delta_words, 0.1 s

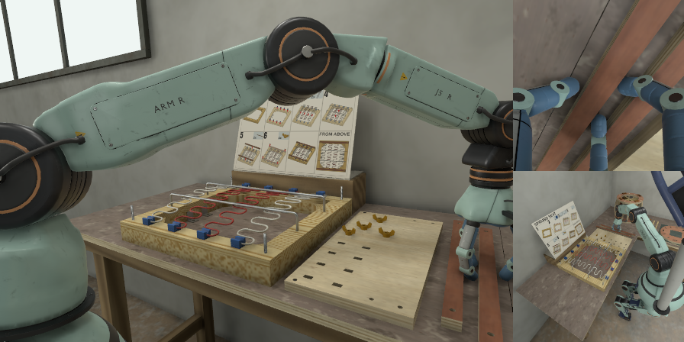R 386 286 523, 0 100 0, -82 0 57, 45, tips 0 -31 147, 27 15 146, -27 16 147. Base. Camera 283, -1 18 98, 100 4 0

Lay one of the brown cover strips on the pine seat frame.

R down 1 close 6t500504500i496498500m505497499 B500500500
